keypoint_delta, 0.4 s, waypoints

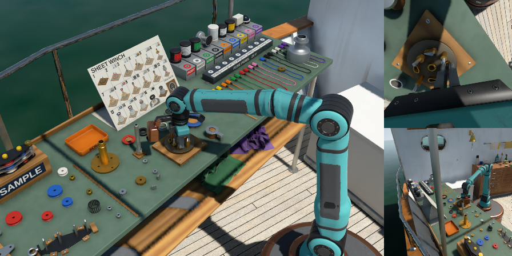R -50 1114 1231, 0 100 0, 27 0 -96, 7. Base. Camera 1168, 0 64 77, 100 0 0

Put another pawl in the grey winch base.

R500493500498500509504500490
